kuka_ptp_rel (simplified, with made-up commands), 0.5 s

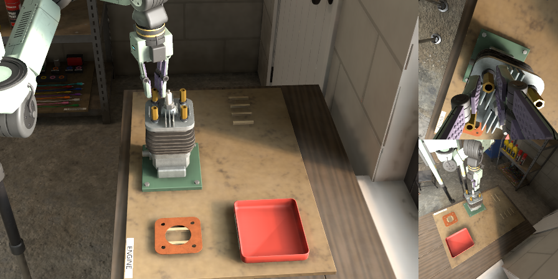R joints -81 112 60 120 55 102 -161, 557 73 241, 0 -1 -100, 93 37 0, 19. Torso joints 619. Base. Camera 593 -1036 1005, 7 76 -64, 100 -7 2

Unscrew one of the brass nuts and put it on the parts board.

PTP_REL {A1 1.97, A2 -3.16, A3 -1.48, A4 0.01, A5 1.50, A6 3.10, A7 58.73}
GRIP(19.3)
